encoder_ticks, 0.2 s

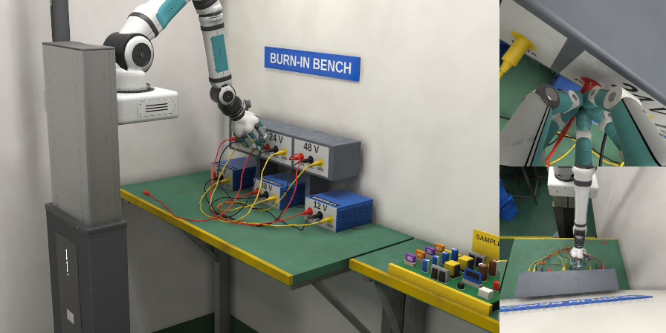R joints -10 44 124 19 -27 102, 611 64 213, 63 -4 -77, -29 -94 -19, 6, tips 0 -11 145, 9 -3 144, 6 8 145, -6 11 146, -11 -6 145. Torso joints 902. Base. Camera -895 -1759 752, 60 75 -25, 78 -62 1
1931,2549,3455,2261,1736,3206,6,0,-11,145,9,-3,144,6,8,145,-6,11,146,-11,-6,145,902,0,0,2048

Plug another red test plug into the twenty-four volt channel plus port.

1933,2549,3442,2265,1745,3199,0,0,-7,143,3,0,140,1,2,141,-2,2,140,-4,-1,141,902,0,0,2048
